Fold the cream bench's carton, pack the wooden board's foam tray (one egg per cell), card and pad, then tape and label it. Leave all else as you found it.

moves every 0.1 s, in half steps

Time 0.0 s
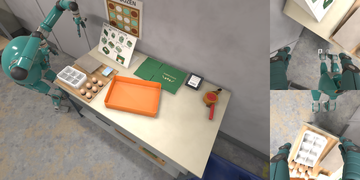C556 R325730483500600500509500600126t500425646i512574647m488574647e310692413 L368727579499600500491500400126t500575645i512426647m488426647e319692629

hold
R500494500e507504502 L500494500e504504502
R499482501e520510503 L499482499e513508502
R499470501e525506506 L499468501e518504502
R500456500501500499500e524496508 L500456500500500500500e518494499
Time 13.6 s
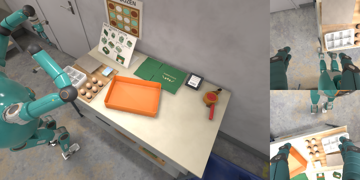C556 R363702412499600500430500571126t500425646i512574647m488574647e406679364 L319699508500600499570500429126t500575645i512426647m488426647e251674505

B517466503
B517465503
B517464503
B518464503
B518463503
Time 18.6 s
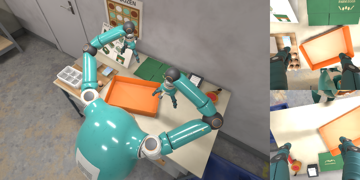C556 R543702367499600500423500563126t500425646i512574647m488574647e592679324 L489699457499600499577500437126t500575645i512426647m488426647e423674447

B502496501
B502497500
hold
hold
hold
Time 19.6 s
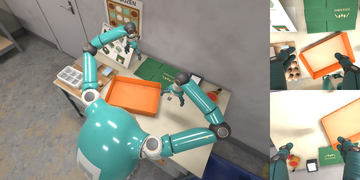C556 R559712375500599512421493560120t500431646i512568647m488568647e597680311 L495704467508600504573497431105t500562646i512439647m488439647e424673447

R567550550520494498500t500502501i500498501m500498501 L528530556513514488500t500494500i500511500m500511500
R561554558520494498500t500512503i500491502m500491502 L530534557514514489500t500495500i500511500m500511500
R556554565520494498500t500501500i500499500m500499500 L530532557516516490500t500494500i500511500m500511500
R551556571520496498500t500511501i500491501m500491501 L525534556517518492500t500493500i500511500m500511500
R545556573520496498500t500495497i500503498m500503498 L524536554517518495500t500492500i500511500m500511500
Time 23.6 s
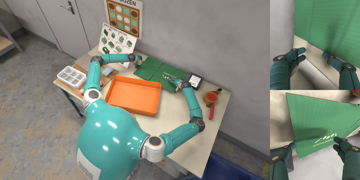C556 R588767450494573568411464530103t500438646i512558648m488558648e591726336 L508776517530580552472560425045t500529644i512466646m488466646e427708454

R492444500504494507500 L513506490496498496500t500516502
R494442497506494506500 L519504485495494491500t500518501i500498500m500498500
R503442492504494504500 L527504477490488487500t500521501i500496500m500496500
R509442489503494506500 L533506471486484483500t500520501i500497500m500497500
R509444489504494507500t500508502e512474486 L538508467484482480500t500524500i500494500m500494500
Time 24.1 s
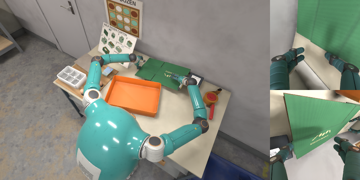C556 R589754448489571570412461526110t500432645i512560648m488560648e594721333 L511775514532580550483557420055t500535645i512463646m488463646e428709454

R504448490 L541510464484480477500i500497500m500497500
R500454492504494504500 L541512464482478476500t500529499i500493500m500493500
R496458496504494507500 L541512464481478477500t500527499i500497500m500497500e513508499
R493466498504494507500 L541514461479478475500t500535497i500492500m500492500e513508499
R492468500504494507500 L541516461479478475500t500531497i500498500m500498500
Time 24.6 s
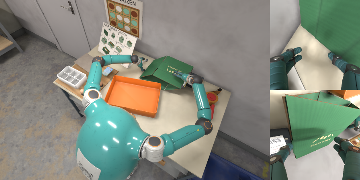C556 R591742444485569571412458522112t500431644i512560648m488560648e596715329 L518775508538580546510546412071t500544645i512456647m488456647e429710454

R499472499504494507500t500512502i500498500m500498500 L531520465479480478500t500535495i500492500m500492500
R493480501504494507500t500511502 L533524465481482480500t500532494
R478490512503494509500 L528524474481482480500t500536492i500491500m500491500
R464504523t500510502i500498500m500498500 L520526478481484483500i500495500m500495500
R454518533500494508500i500499500m500499500 L513526488485488484500t500535491i500493500m500493500
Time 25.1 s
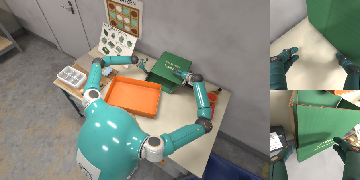C556 R587737446480566572413454518100t500440646i512557647m488557647e596714330 L524776502547580538533524409107t500570643i512446647m488446647e429713454

R455510537504496507500t500507501i500498500m500498500 L499526501489492488500t500521493i500496500m500496500
R448510535501500504500t500506500i500497500m500497500 L493522504490494490500t500515495i500493500m500493500
R450512534499502499500t500503500i500498500m500498500 L490518504490494490500t500506498
R465510525497502497500t500502500i500498500m500498500 L484506501485488487500t500499501
R481508512t500502500i500497500m500498500 L477492497478484485500t500493503
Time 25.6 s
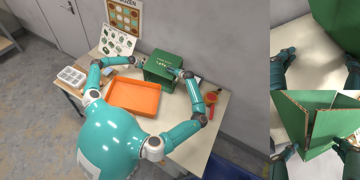C556 R576738455480566572413454519093t500446646i512557647m488555647e591715338 L521779503554579531543505410126t500583640i512439647m488438647e425716453

R487506507i500496500 L475482497475482485500t500489504
R490508507499502499500t500503500i500494501m500498500 L473482498472480485500t500488504
R493512507m500498500 L475482497471480484500t500489503
R493514507t500503500i500490501m500497500 L475482497469482482500t500491502
R490504507499500499500t500502500 L475484494469482485500t500493501
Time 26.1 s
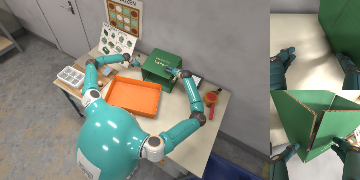C556 R573740456481567572413454520088t500449646i512555647m488552647e590715341 L514774501561577520557475422111t500566645i512438647m488438647e416715452

R490506507 L473486495469482485500
R488506508499502499500t500503500i500495500m500498500 L475486497471482484500
R487508510497502497500i500494500 L475488497472482485500
R487508510t500504500m500498500 L475486497472482485500
R487510510i500493501 L473486495472482485500
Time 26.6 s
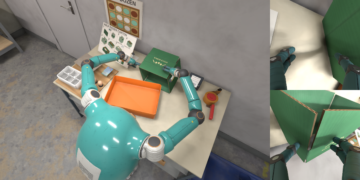C556 R570741459483568571413456521086t500450646i512555646m488550647e588715343 L507770500569572511564448443107t500563645i512438647m488438647e408714450

R487510510499502499500t500504500m500498500 L475486494471482484500
R487510510i500493501e496494510 L475486494471482484500
R487510510500502497500 L476486495472482485500
R487510510t500504500i500492500 L475486497472480485500
R487510510499502499500m500499500 L473484495471480484500e471488489
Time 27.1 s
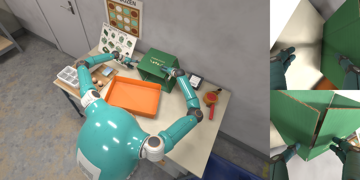C556 R566743461485568571413457523083t500451646i512554647m488548647e587714346 L500765498577563506562426473107t500563645i512438647m488438647e399714448

R487512510497502497500 L470484495469482485500
R487512510t500504500i500493501m500498500 L472484496472482485500
R488512508 L473484498472482485500
R488512508499502499500t500501500i500494501m500500499 L475486499472482485500
R488512508497502497500t500498500i500497500m500502500 L479486501472482485500t500497500i500503500m500504500
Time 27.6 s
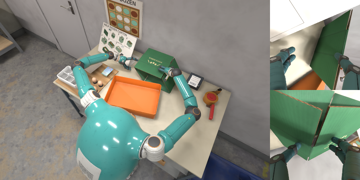C556 R563746464487570570412459525080t500453646i512552647m488547647e584715349 L493760497585553505552415505107t500563645i512438647m488438647e392712444

R488510508t500496500i500498500m500504500 L480488505471482484500t500489500i500511500m500512500
R490510507t500495500 L481488507471482484500i500511500
R494508506 L480488511472482485500t500491500i500510500m500505500
Rt500496500 L480486511475482485500t500495500i500504500m500505500
L487492507483488491500t500504501m500503500
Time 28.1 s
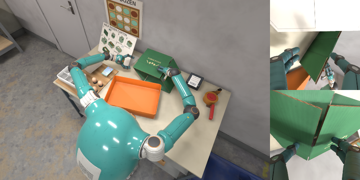C556 R561747465488570570412460525086t500448646i512552647m488550647e583715351 L488756499591542508537414535083t500551645i512451647m488450647e387712442

Rt500499500 Lt500493501i500510500m500512500
Rt500501500i500497500 Lt500498500i500501500m500501500
Lt500492500i500505500m500505500
Lt500501500i500497500m500496500
Lt500501500
R511490497500504506500t500505500i500496500m500498500
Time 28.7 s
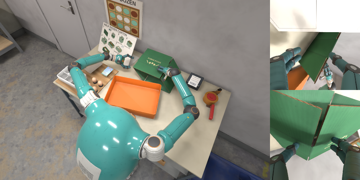C556 R561747465488570570412460525086t500448646i512552647m488550647e583715351 L487756499591541508536414536077t500548646i512454647m488453647e386712441

R528470492501510518500t500517499i500487500m500489500
R543454490504514530500t500527497i500479499m500480499 L511500495
R547454488503514533500t500526496i500480499m500480498 L532502484500498500500
R546460487502514534500t500488500i500508500m500507499 L546506479500496500500
R543468487503514533500 L550506477
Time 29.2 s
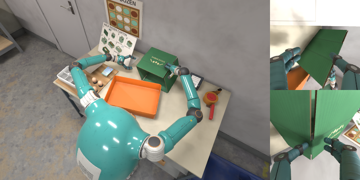C556 R571737462479565573429438534046t500471644i512533646m488533646e587715346 L493757497591541509536414536079t500549646i512453647m488452647e388713442

R536478488504512527500 L542504480501498499500
R519492493501506516500 L522502488
Rm500503500
hold
R504500499500502503500 L504500499
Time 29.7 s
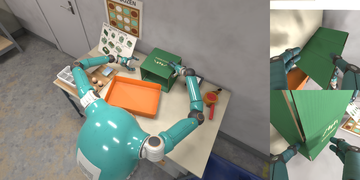C556 R576734460475561576439429537080t500451645i512548647m488548646e589716343 L499757494591541510535414536079t500549646i512453647m488452647e390713443

R517496495501506513500 L521502491500498500500
R530492491502510526500 L539504483500496500500
R538494488502512531500 L546506479500496500500
R538494488503514533500 L547504480500496500500
R531498489503514533500 L546504487500496500500
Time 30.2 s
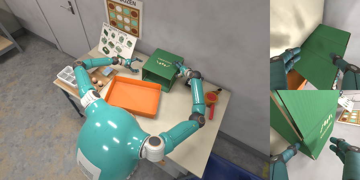C556 R583732458470553579460417540080t500451645i512548646m488548646e590720340 L509758490590541513534414537079t500549646i512453647m488452647e394713446

R527502491503514533500 L543502493
R526508492503516533500 L542502501
R524514494503516533500 L544502508
R524518494503514533500 L542502515
R524524494503514535500 L541502519
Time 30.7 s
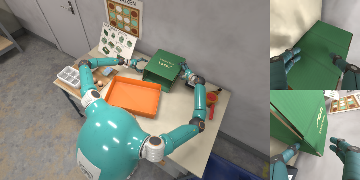C556 R590734456467540585494409540080t500451645i512548646m488548646e591727335 L520759491590541514534414538079t500549646i512453647m488452647e404714450

R523528492505514534500 L540500522
R523530492503514533500 L536500521
R521534493503514533500 L521500510
R518536496503514533500e493534487
R513540496503514533500
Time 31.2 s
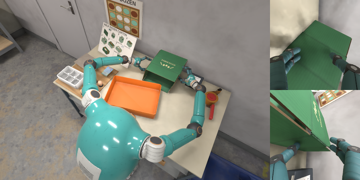C556 R596743454468526591528411536080t500451645i512548646m488548646e590738331 L528759495590541513534414538079t500549646i512453647m488452647e412716452

R509540497502512528500
R503546500502508517500
R497550503
R494554503
R493546504499500499500
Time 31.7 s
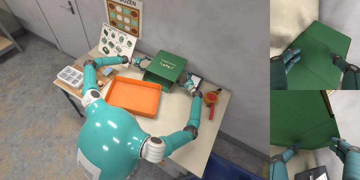C556 R596755455470520593542415532081t500451645i512549646m488548646e585747330 L528759495590541514534414538079t500549646i512453647m488452647e412716452

R493526504496500496500 L506500497
R493506504496500493500i500499500 L510500493
R493496504495498491500 L513500490
R491498505493498490500i500498500 L514500492
R490498507495500491500 L516502490m500501500
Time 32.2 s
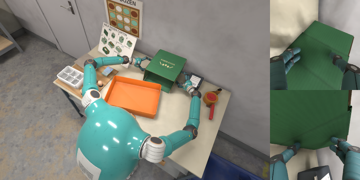C556 R596759455471526592538414535080t500451645i512549646m488548646e586746331 L529759494590542514534414537079t500549646i512453647m488451646e413715452

R487498507496500493500 L517502489
R487498507t500499501i500497501
R484500507499498499500 L513502490497500497500
R484500507t500498501
Ri500496500 Lt500501499m500502501
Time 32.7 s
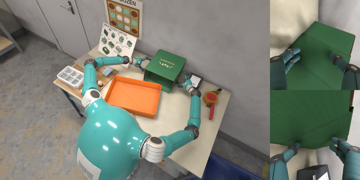C556 R596759455474530592534414538079t500452646i512550647m488548646e587744330 L530759494590542515534414538079t500548646i512453647m488451646e413715452

R486494508501496501500t500503500i500494500m500495500 L514496489t500496500i500504500m500506501
R486474508i500495500e507484504 L513474490
R483452508i500495500e513472502 L513452490t500499500i500501500m500504501
R484440507t500504500 L512440489t500499500
R484438507 L512440489i500499500
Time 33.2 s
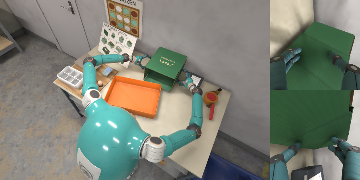C556 R596750455474530592533414538077t500453645i512550646m488543646e590739330 L530751494590542515534414538077t500547645i512455647m488449646e413708452

R484440507 L513440490
R483436508 L513436490
R482436504 L513436488
R477438497497498503500t500501500i500498500m500498500 L510438479496502498500
R470444474488498508500t500502500i500497500 L502442459486504505500
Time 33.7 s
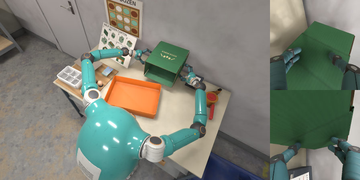C556 R596734454474531591534414539076t500453645i512550646m488543646e593730329 L529735493589542514534414538077t500546645i512455647m488449646e411698451

R457448449480498516500e531444457 L494446439476506512500
R451450431477500519500t500502500 L489450425471508513500e488450484
R447452421474502519500i500495500 L487454416471508513500e486456486
R444456418476502518500 L485456412471508513500e483464485
R444468415475502521500 L484466410470508515500e485474487
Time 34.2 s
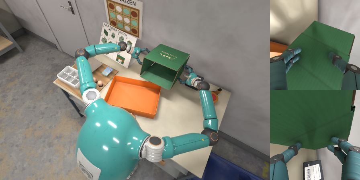C556 R588723436472545585546429553075t500454645i512551646m488542646e601715312 L523723478584554500546429553077t500546645i512455647m488449646e406686447

R444462415478500521500 L484462410471508513500e485474487
R443468414477502522500 L485468409471508513500
R444470412477502522500 L485470406470508515500
R444476412477502522500 L484474405468508516500
R444478412477502522500 L484476405471506516500
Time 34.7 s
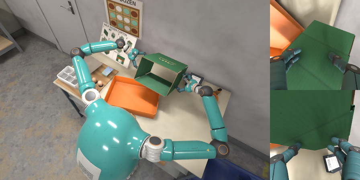C556 R577714408465558573561454565075t500455645i512551645m488542646e602704294 L514715453573565477561454565077t500545645i512455647m488448646e401680444

R444480415477502522500 L484480408471506516500
R451486428480502519500 L489484419474506514500
R460492449486502514500 L496488438481504509500
R472496477493500510500 L504494460489502505500
L509498478
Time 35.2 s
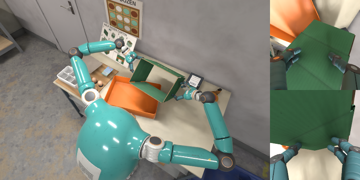C556 R569711390459564565568474569075t500455645i512551645m488542646e600697281 L509711437564568463568474569077t500545645i512455647m488448646e399679442

R484500507
hold
hold
B498498501
B496494503
B493490505
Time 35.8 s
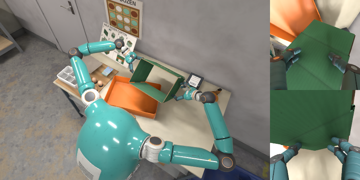C556 R569711389459565564567475569074t500455645i512551645m488542646e600697280 L508711436564568463567474569077t500545645i512455647m488448646e399679441

B489486507
B486482509
B484478510
B482475512
B480473513
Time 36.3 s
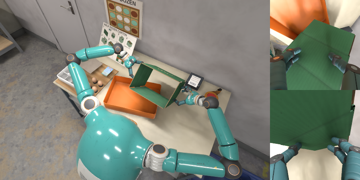C556 R570711380456565563565475572074t500455645i512551645m488542646e605697273 L508711425565568465565474572077t500545645i512455647m488448646e398679426

B479470515
B477468516
B475466517
B473464517
B473463518
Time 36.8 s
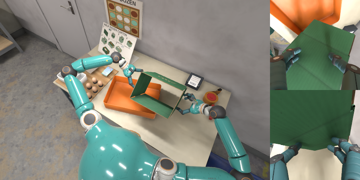C556 R572711364452565560560475575074t500455645i512551645m488542646e614697260 L507711406567568469560474575077t500545645i512455647m488448646e398679400

B473462519
B472461519
B472462518
B473463518
B474463518
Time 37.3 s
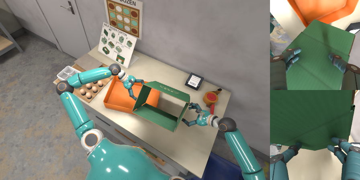C556 R575711347448564556555474580074t500455645i512551645m488542646e625697246 L508711383569568474555474579077t500545645i512455647m488448646e399679370

B474464517
B476467516
B477469515
B479471515
B481474513
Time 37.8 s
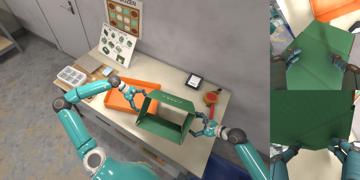C556 R580711332445564553550474583074t500455645i512551645m488542646e635697234 L510711365570568479550474583077t500545645i512455647m488448646e402679344

B483477511
B486481509
B489484508
B491488506
B494492504
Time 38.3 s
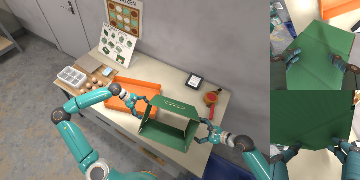C556 R583711324443564551547474585074t500455645i512551645m488542646e642697228 L512711354571568481547474584077t500545645i512455647m488448646e405679330

B497496502
hold
hold
hold
hold
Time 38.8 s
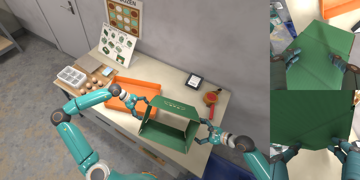C556 R583711324443564551547475585074t500455645i512551645m488542646e642697228 L512711353571568481547474585077t500545645i512455647m488448646e405679329

hold
R501504510494498506500 L535504497490500501500
R521510516484498510500 L554510504480500505500
R533516523476500515500 L568516510473500509500
R537518531471500516500 L572518515467500509500
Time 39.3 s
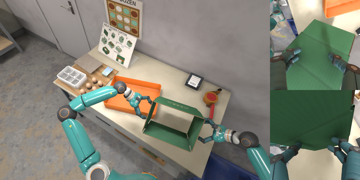C556 R588712325440566545547484587074t500455645i512551645m488542646e642699232 L517712355569568475548484586077t500546645i512455647m488448646e414679335

R537520533470498518500 L572520517463498510500
R532522533468498519500 L567524519464498512500
R532532533468500519500 L566534520464498512500
R533544535470500518500 L567544519464498512500
R532562533468500516500 L566562517464498512500
